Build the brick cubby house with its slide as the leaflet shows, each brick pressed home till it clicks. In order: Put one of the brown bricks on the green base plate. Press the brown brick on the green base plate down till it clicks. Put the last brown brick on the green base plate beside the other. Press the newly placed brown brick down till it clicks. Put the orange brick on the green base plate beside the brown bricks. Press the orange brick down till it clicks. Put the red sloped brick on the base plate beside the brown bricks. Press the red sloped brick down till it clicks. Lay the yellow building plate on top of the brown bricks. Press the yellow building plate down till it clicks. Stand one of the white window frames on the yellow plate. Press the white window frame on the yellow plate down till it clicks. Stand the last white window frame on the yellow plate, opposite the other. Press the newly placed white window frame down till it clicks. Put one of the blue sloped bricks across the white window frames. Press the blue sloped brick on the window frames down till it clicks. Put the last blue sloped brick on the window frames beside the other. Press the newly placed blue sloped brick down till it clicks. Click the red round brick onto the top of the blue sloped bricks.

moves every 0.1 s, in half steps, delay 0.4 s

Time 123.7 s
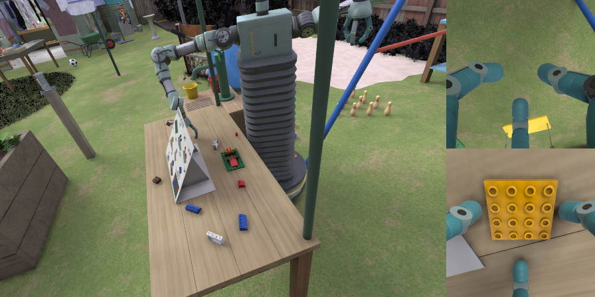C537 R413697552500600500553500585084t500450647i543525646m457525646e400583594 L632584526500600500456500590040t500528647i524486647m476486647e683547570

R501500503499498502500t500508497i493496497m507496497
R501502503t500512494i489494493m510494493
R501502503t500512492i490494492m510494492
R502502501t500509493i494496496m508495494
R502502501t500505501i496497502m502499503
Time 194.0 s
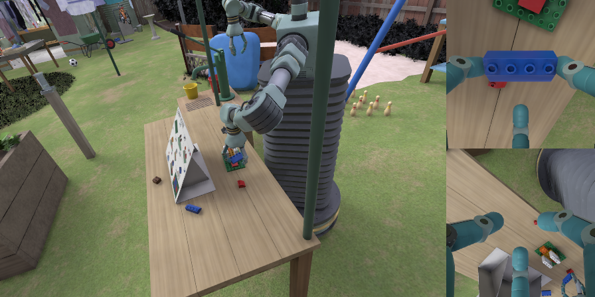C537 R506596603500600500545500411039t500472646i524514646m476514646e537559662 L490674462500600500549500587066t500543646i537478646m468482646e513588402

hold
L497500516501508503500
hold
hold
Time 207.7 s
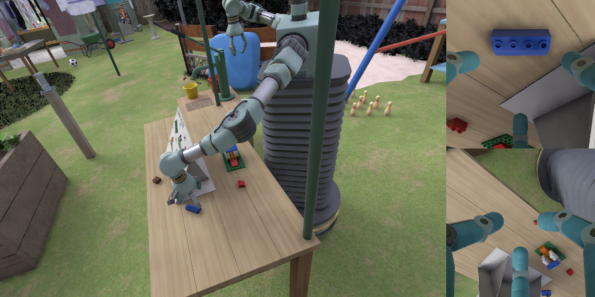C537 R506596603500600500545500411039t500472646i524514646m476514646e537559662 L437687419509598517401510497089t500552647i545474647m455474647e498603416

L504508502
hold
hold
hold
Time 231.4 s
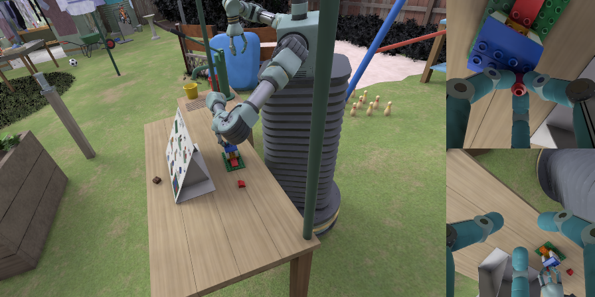C537 R507596603500600500545500411039t500472646i524514646m476514646e537559662 L474674494500600500467500405010t500511645i512493645m488493646e493612426

hold
hold
Lm510506494
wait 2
Lt500497499i495503498m505503498
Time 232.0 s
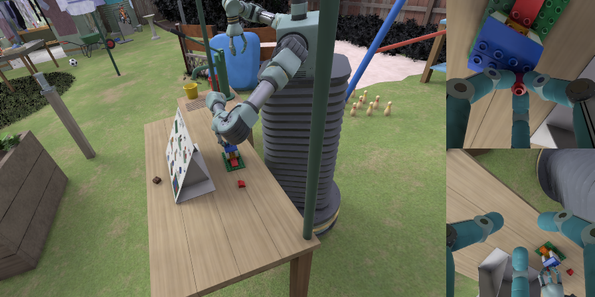C537 R506596603500600500545500411039t500472646i524514646m476514646e537559662 L474674494500600500467500406011t500512646i512493645m488493646e492612426

Lt500499500i499500500m500500501
Lt500501500i501499500m499499500
L502498501t500503500i502499500m498499500
Lt500504499i503498499m497498499
Lt500506500i505498500m496497500
Lt500505500i504498500m497498500
Lt500504501i502499501
L502490501
L502476501
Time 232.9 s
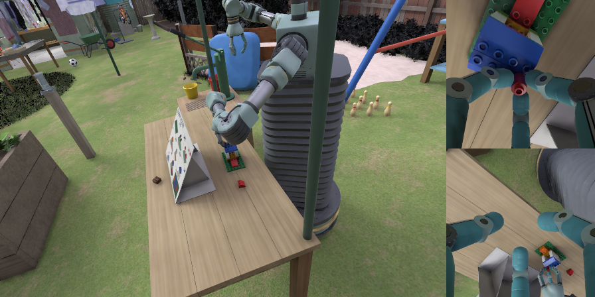C537 R506596603500600500545500411039t500472646i524514646m476514646e537559662 L474674494500600500467500406017t500515646i514491646m485492646e493612426

L502462501
L501452498
L503452499
L503456499
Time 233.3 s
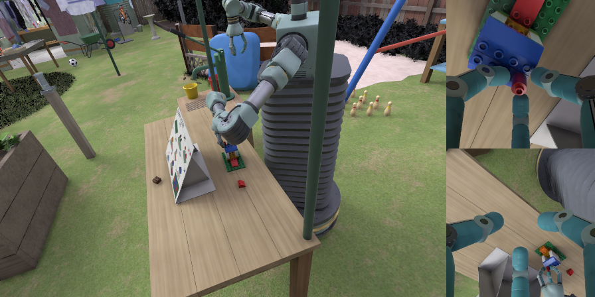C537 R506596603500600500545500411039t500472646i524514646m476514646e537559662 L474674494500600500467500406025t500520646i518490646m482490646e492612426

L503468499
hold
hold
hold
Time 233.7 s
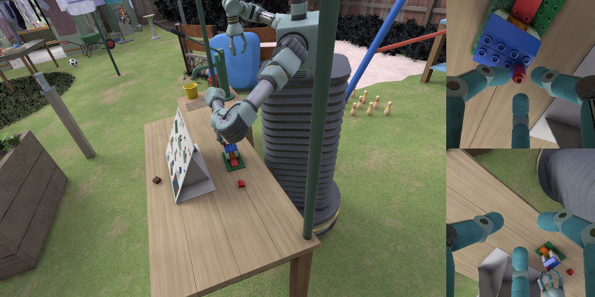C537 R506596603500600500545500411039t500472646i524514646m476514646e537559662 L474668494500600500467500406025t500520647i518490646m482490646e491609426

hold
L502486501t500505500i504498500m496498500
L503470499t500513500i511494500m489493500
L503438495t500520500i518490500m482490500
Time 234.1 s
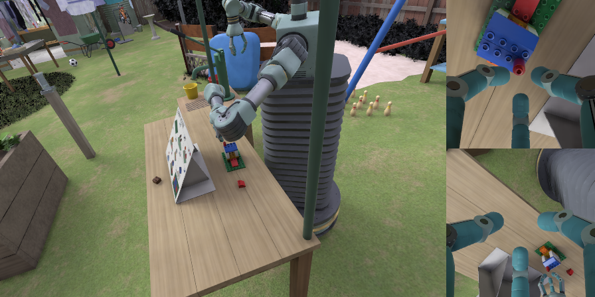C537 R506596603500600500545500411039t500472646i524514646m476514646e537559662 L474665494500600500467500406025t500520647i518490646m482490646e491607425

L502410486t500519500i517490500m482490500
L503384460i512493500m488493500
L506376435
L508398407
L512428395
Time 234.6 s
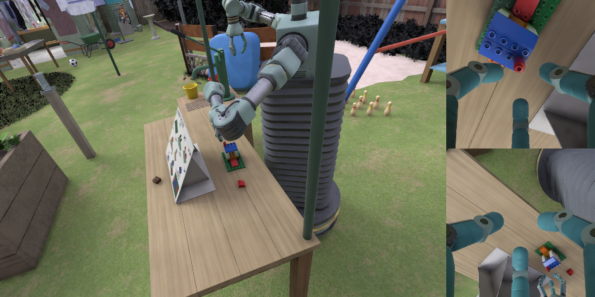C537 R506596603500600500545500411039t500472646i524514646m476514646e537559662 L474662493500600500467500406048t500533647i527484647m473484646e490606425

L511458406
L509476429
L504488458
hold
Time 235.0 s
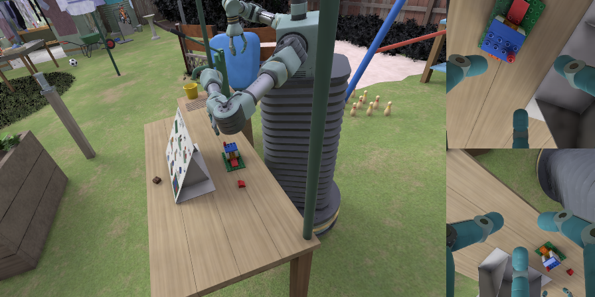C537 R506596603500600500545500411039t500472646i524514646m476514646e537559662 L474645486500600500467500406074t500545647i539478647m461478646e492595418

hold
hold
hold
hold
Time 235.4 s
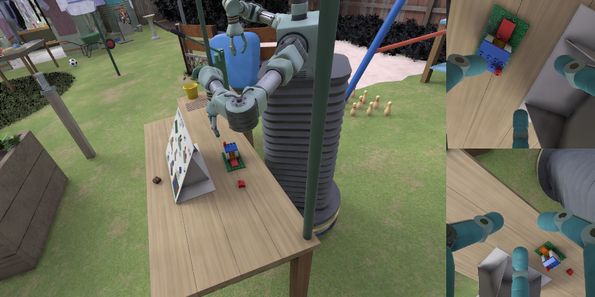C537 R507596603500600500545500411039t500472646i524514646m476514646e537559662 L476640473500600500467500406074t500545647i539478647m461478646e502588409

hold
hold
hold
hold
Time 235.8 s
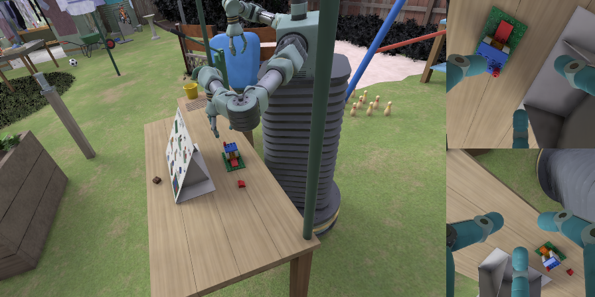C537 R506596603500600500545500411039t500472646i524514646m476514646e537559662 L475640472500600500467500406074t500545647i539478647m461478646e503587408

hold
hold
hold
hold
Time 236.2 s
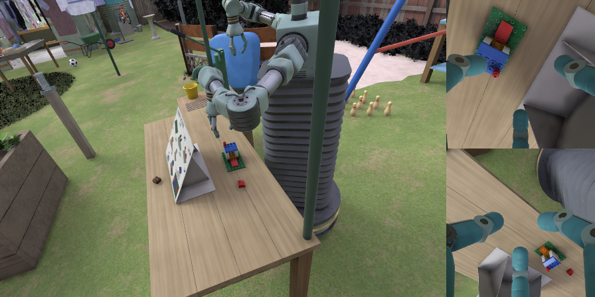C537 R506596603500600500545500411039t500472646i524514646m476514646e537559662 L475640472500600500467500406074t500545647i539478647m461478646e503587408

hold
hold
hold
hold
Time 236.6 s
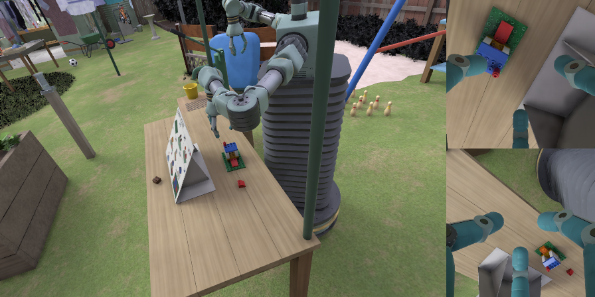C537 R506596603500600500545500411039t500472646i524514646m476514646e537559662 L475640472500600500467500406074t500545647i539478647m461478646e503587408

done
